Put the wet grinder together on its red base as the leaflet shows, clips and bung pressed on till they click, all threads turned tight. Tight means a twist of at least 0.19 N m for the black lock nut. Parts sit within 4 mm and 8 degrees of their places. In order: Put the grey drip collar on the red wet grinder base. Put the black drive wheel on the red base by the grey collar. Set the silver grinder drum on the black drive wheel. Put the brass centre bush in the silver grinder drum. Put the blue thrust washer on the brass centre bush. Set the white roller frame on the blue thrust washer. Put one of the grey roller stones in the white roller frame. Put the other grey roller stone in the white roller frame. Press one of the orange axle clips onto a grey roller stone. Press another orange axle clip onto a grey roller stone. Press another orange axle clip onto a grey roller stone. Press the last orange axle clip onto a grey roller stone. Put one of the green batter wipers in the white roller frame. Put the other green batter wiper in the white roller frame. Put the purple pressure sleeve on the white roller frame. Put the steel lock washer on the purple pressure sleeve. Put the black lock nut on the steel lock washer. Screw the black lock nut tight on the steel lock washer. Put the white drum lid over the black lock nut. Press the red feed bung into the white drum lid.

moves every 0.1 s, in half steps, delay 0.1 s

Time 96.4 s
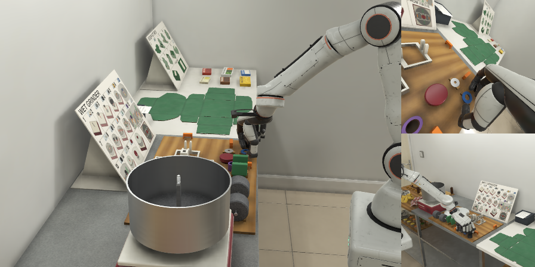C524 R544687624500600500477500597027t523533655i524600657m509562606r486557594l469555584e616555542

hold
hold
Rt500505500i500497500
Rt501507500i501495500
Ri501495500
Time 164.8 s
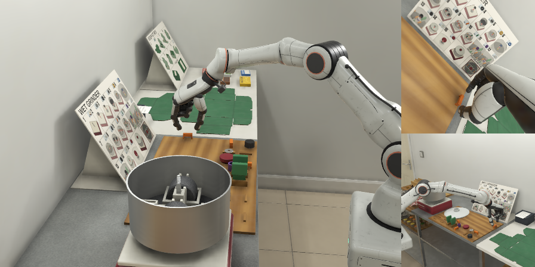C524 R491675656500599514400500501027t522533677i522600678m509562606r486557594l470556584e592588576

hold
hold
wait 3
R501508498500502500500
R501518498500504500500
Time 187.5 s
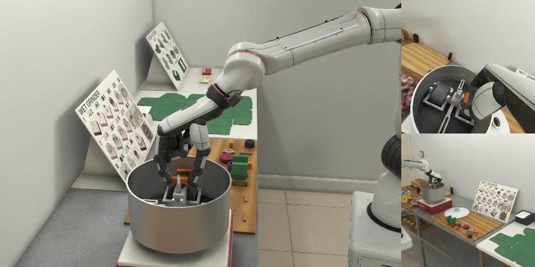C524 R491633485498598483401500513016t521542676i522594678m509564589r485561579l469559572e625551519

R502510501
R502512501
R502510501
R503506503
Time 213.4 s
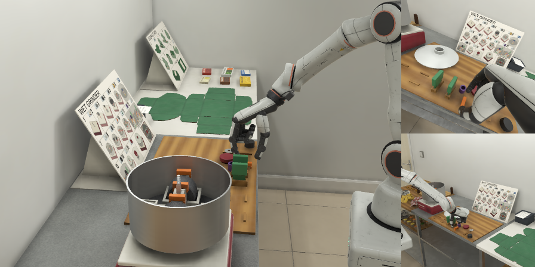C524 R542674599496596473401500513027t521532677i522600679m509562605r486557594l470555585e625554546

R500498500
hold
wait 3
R501508498500502500500
R501520498
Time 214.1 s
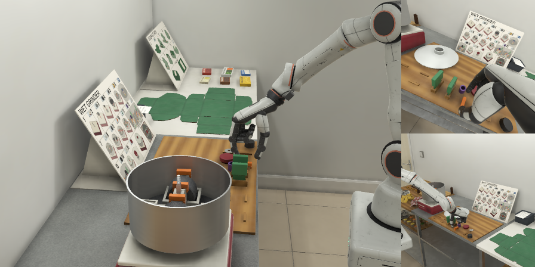C524 R542675599496596473401500514027t521532677i522600679m509562605r486557594l470555585e624554546

R500528500500502500500
R500530500500502500500
R501524498
R501516498
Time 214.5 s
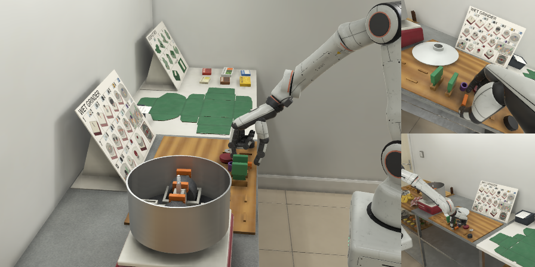C524 R541681599496596473401500515027t521532677i522600679m509562605r486557594l470555585e622556549

hold
R501502498
hold
hold
Rt500504500i499496500
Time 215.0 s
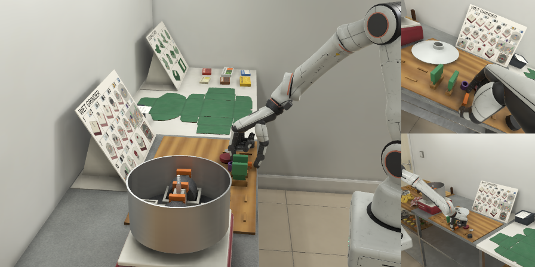C524 R541682599496596473401500515027t521532677i522600679m509562605r486557594l470555585e622556549

Rt500507500i499493500
hold
Rt500506500i500492500
Rt500505500i501492500
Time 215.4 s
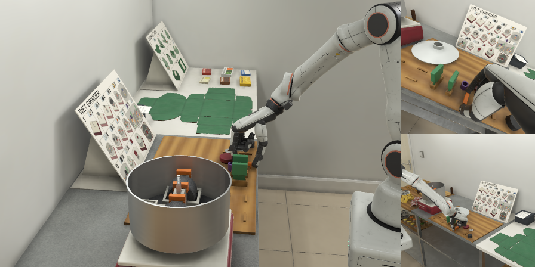C524 R541682599496596473401500515018t521539677i521594679m509561605r486557594l470555585e622556549

Rt500503499i501495499
Rt500508498i501492497m500500497r500500497l500500498
Rt501513496i501488496m500499495r500500496l501500496
Rt501514496i501487496m500500495r500500496
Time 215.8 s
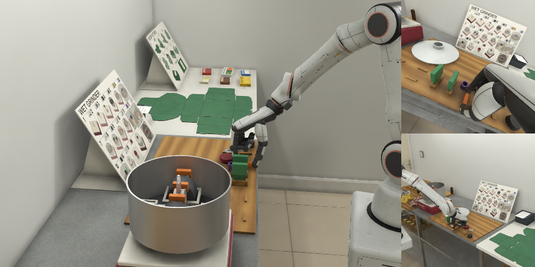C524 R541682599496596473401500515016t521539677i521591678m509562603r486557591l470555583e622556549

Rm500500495r500500496l501501496
Rm500500495r500500496l501501496
Ri502488497m500500496r500501496
Rm500500496r500501496l500501497
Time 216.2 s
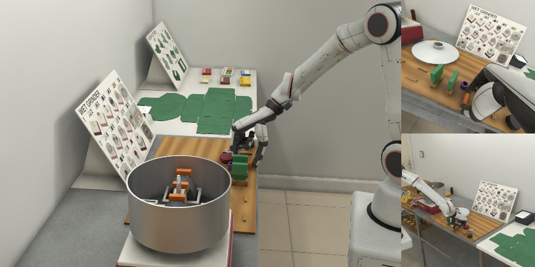C524 R541682599496596473401500515016t521539676i521591678m509562596r486557586l471556578e622556549

R502496501m500500496r500501496l500501497
R502482501m500500496r499501496l500501497
R501462498m500501496r499501497l500501497
R497434492
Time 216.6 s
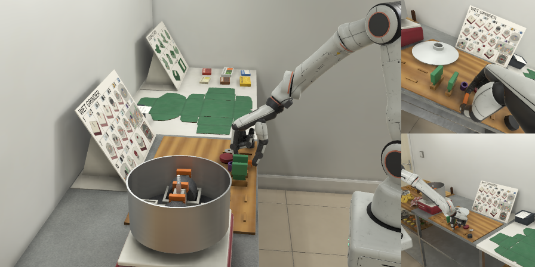C524 R542678599496596473401500515016t521540676i522591678m509562591r486558582l470558574e623555547

R494412484t502513497m500502498r500502498l500501498
R488404464
R480410442
R474422427t501513497r499502499
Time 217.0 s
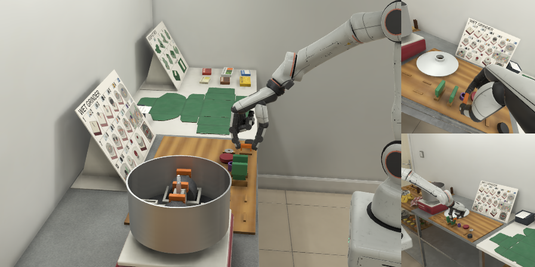C524 R539659591496596473401500515017t522540676i522591678m509564589r486560580l469559572e630551535

R470430418
R470440413
R469446409
R468452406
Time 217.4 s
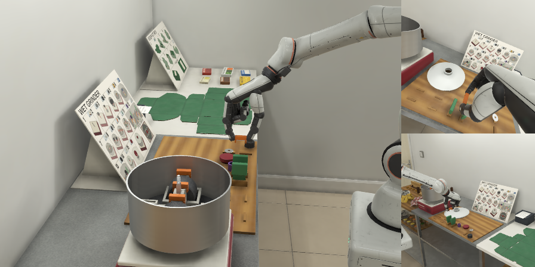C524 R531645573496596474401500515017t522540676i522591678m509564589r485561579l469559572e639550523

R465456404
R465460404
R465460404
R468460403
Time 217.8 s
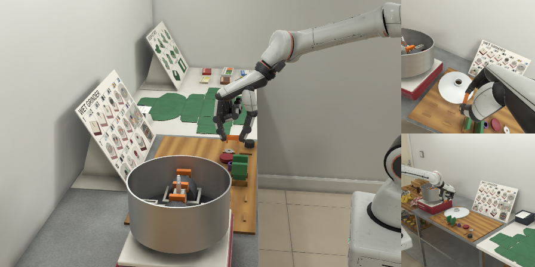C524 R523636552497596474401501515017t522540676i522591678m509564589r485561579l469559572e646550519

R466460403
R466458403499498502500
R467460405
R466460403
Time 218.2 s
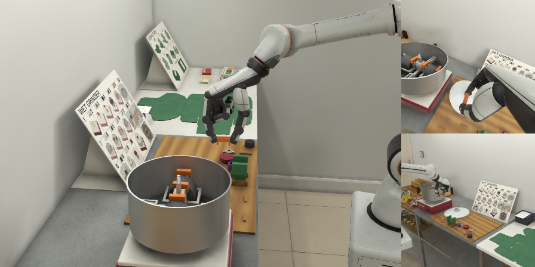C524 R515628530497597474401501514017t522540676i522591678m509564589r485561579l469559572e649550519

R465460404
R467460405
R466460403
R465460404
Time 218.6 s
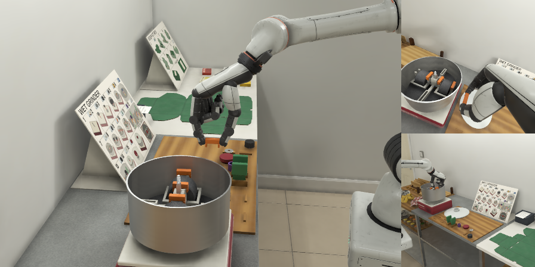C524 R507619509497597474401500514017t522540676i522591678m509564589r485561579l469559572e646550522

R465460404
R467460405
R468464403
R466470403497498501500
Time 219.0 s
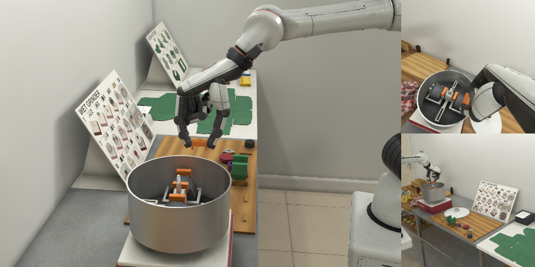C524 R499611488497597474401500514017t522540676i522591678m509564589r485561579l469559572e637550521

R465476400
R465492400
R467510405
R472542419
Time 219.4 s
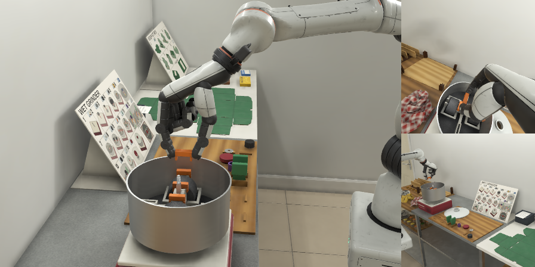C524 R490609465497597474401501514017t522540676i522591678m509564589r485561579l469559572e624551516

R479568440
R489584466
R497586488
R500570500
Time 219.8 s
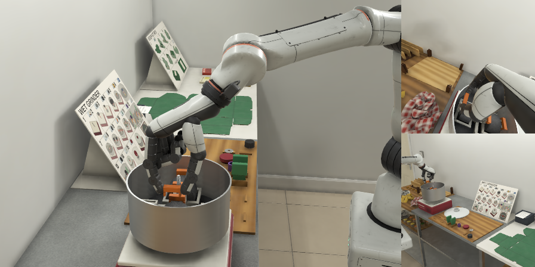C524 R487626456497596474401501513017t522540676i522591678m509564589r485561579l469559572e618553513

R503546503
R504520506
hold
hold
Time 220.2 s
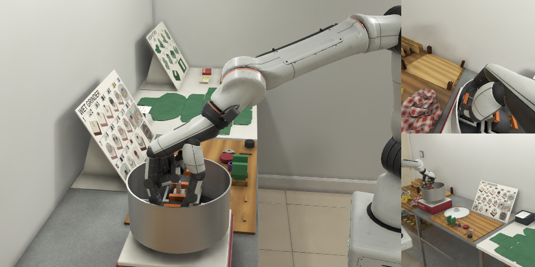C524 R487633456497596473401500513017t522540676i522591678m509564589r485561579l469559572e617553512

hold
hold
R502498501
hold
R503498503
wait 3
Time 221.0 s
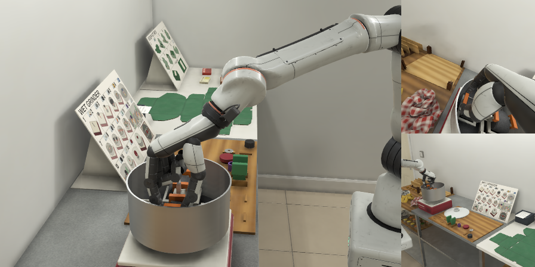C524 R487633456497596473401500513017t522540676i522591678m509564589r485561579l469559572e617553513

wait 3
R502498501500498500500
R502498501497498501500
R502504501
R502510501
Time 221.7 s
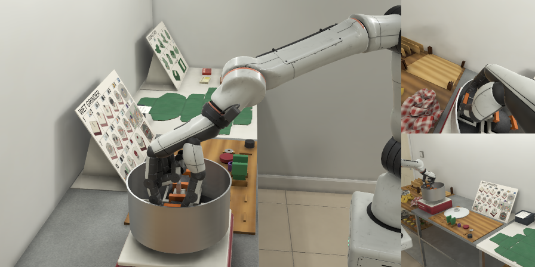C524 R487633456497596472401500512017t522540676i522591678m509564589r485561579l469559572e618553513

R502512501
R502510501
hold
R504500502
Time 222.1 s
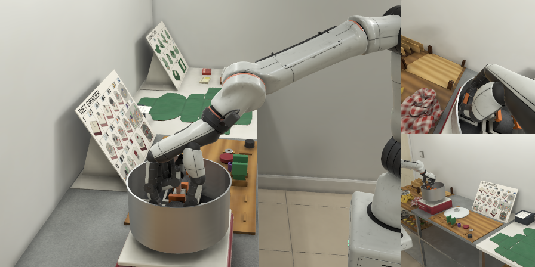C524 R487636456497596472401500513017t522539676i522591678m509564589r485561579l469559572e617553513

hold
hold
R502504501t501516496i502485495l500500501
R502510501t502524493i503477492
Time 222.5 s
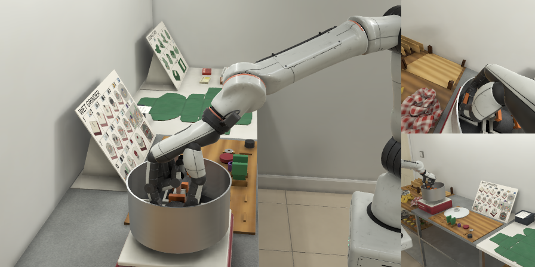C524 R487636456496596472401500513017t522540676i522591678m509564589r485561579l469559572e617553513

R501514503t502525493i503476492
R501516503l501500500
R502520501i504477493
R504524502
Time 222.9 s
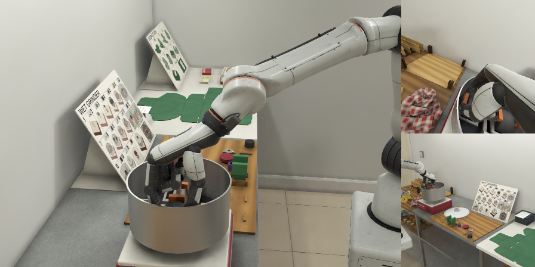C524 R487637456496596472401499512016t523540676i521591678m509564589r485561579l469559572e617553512

hold
hold
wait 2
R502512501
R502504501
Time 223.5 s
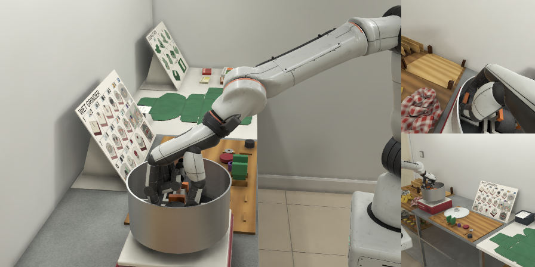C524 R487637456496596472401499512016t523540676i522591678m509564589r485561579l469559572e617553512

R504498502
R504494502
R502494501i503476492
hold
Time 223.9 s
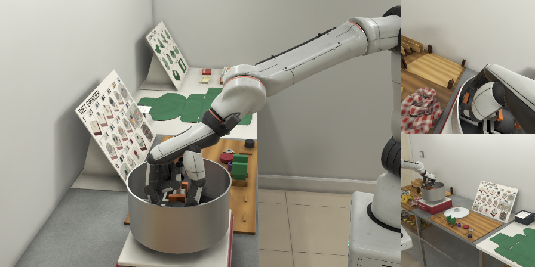C524 R487637456496596472401500513016t522540676i522591678m509564589r485561579l469559572e617553512

hold
hold
hold
Rt502522494i504478493
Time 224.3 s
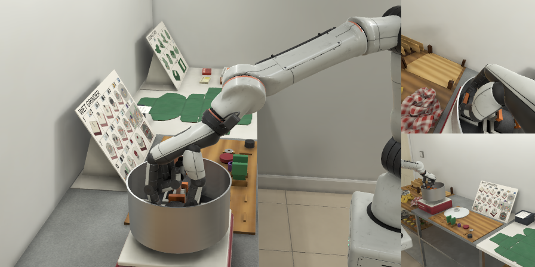C524 R487636456496596472401500513017t522540676i522591678m509564589r485561579l469559572e617553512

Rt501516496i502484496m500500499
R504496502t501512497i502488497
R502494501t500509498i501491498
R501490503t500506499i501493499
R501488503t501505499i501494499m500500502r500499501l501500501
R502488501t501504499i501495499m500499504r500499502l501499502
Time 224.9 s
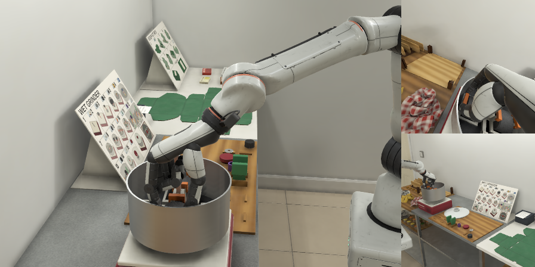C524 R487635456497596472401500513018t522539677i521592678m509564589r485561580l469559572e617553513

R502490501i501496499m500499506r500498504l501499504
Rt500503500m500499506r500498504l501498504
Rt501503500i500497499m499499505r500498504l501499504
Rm499500504r500499504l501499503
